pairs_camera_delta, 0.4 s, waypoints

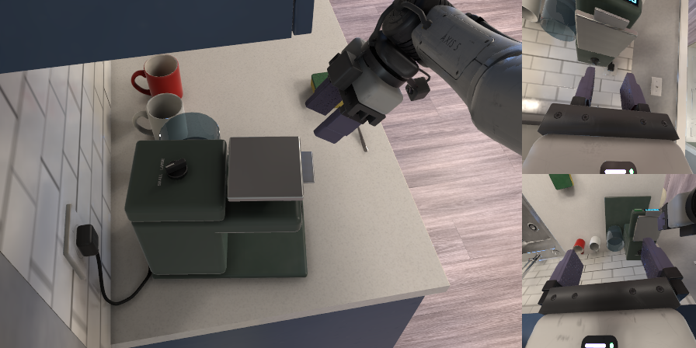R 103 -318 665, 1 60 80, 17 79 -59, 94. L 87 -77 693, -60 55 58, 16 79 -59, 42. Camera 1791, -1 -59 -80

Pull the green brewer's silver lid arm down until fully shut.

R: position x=+0 y=+0 z=+0 | L: position x=+7 y=-5 z=-6 rotation rx=+0.3 ry=-0.1 rz=-0.1 grip=+51
